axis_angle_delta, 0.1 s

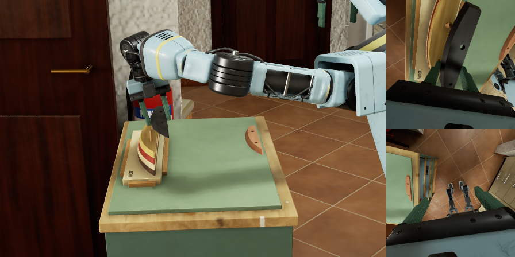R 431 22 333, 0 0 -100, 0 -100 0, 110. L 383 659 144, -7 -20 -98, -35 -91 21, 46. Base. Camera -1172 1282 737, 85 -40 -35, -44 -90 -3

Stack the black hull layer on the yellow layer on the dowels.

right position: 0.0 0.0 0.0
left position: 0.5 -0.4 -0.1; rotation: 0.00 -0.02 -1.00 0.8; gripper: 3.6
base: 0.0 0.0 0.0
